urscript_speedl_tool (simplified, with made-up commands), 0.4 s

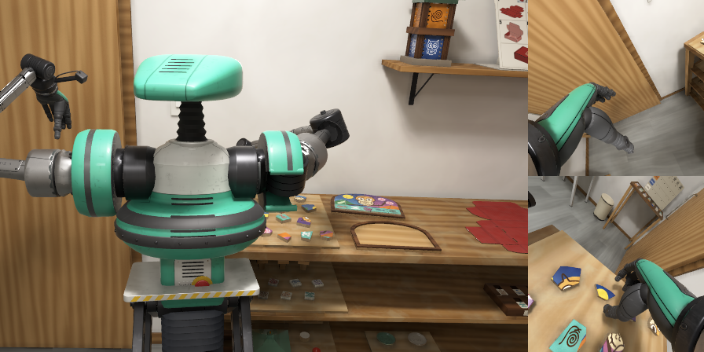R -139 621 1441, -2 100 1, -99 -2 -14, 35, tips 15 12 124, 15 81 125, 6 44 74, -10 40 66, -22 39 60. L -579 352 1313, 0 100 1, 16 1 -99, 96, tips 15 12 123, 21 -106 124, 4 -106 125, -13 -107 122, -28 -104 102. Base. Camera 681, 2 33 94, 100 -5 0

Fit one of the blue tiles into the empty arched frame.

right: speedl(in_tool([-0.003, 0.002, 0.005, 0.00, -0.01, -0.01]), a=5)
right: rq_move(161)
right: set_thumb([0.000, 0.000, 0.000])
right: set_index([0.000, 0.000, 0.000])
right: set_middle([0.000, 0.000, 0.000])
right: set_ring([0.000, 0.000, 0.000])
right: set_little([0.000, 0.000, 0.000])
left: speedl(in_tool([-0.001, 0.002, 0.001, 0.00, 0.00, 0.00]), a=5)
left: rq_move(0)
left: set_thumb([0.000, 0.000, 0.000])
left: set_index([0.000, 0.000, 0.000])
left: set_middle([0.000, 0.000, 0.000])
left: set_ring([0.000, 0.000, 0.000])
left: set_little([0.000, 0.000, 0.000])
set_base([0.000, 0.000, 0.000])
